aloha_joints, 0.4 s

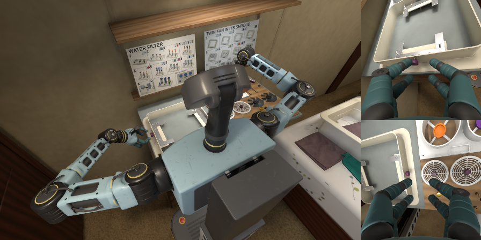R joints 85 82 -68 102 -78 93 -58, 453 -377 219, 16 23 -96, -14 -96 -25, 30, tips 19 -24 132, 19 23 131, -19 23 131, -19 -23 131. L joints 66 77 -81 118 -66 42 -168, 446 163 102, 23 -71 -66, -94 3 -35, 31, tips 19 24 131, 19 -24 131, -19 -23 131, -19 23 131. Torso joints 648. Base. Camera -188 204 828, 64 -27 -72, -44 -90 -6
[1.155, 1.349, -1.406, 2.063, -1.150, 0.730, -2.925, 0.28, 0.019, 0.024, 0.131, 0.019, -0.024, 0.131, -0.019, -0.023, 0.131, -0.019, 0.023, 0.131, 1.483, 1.430, -1.181, 1.786, -1.357, 1.630, -1.020, 0.27, 0.019, -0.024, 0.132, 0.019, 0.023, 0.131, -0.019, 0.023, 0.131, -0.019, -0.023, 0.131, 0.648, 0.000, 0.000, 0.000]

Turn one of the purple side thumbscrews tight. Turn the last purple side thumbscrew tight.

[1.298, 0.899, -1.426, 1.448, -0.944, 1.456, -2.632, 0.27, 0.019, 0.023, 0.131, 0.019, -0.023, 0.131, -0.019, -0.023, 0.131, -0.019, 0.023, 0.131, 1.397, 1.585, -1.181, 2.018, -1.357, 1.310, -1.672, 0.27, 0.019, -0.023, 0.132, 0.019, 0.023, 0.131, -0.019, 0.023, 0.132, -0.019, -0.023, 0.131, 0.648, 0.000, 0.000, 0.000]
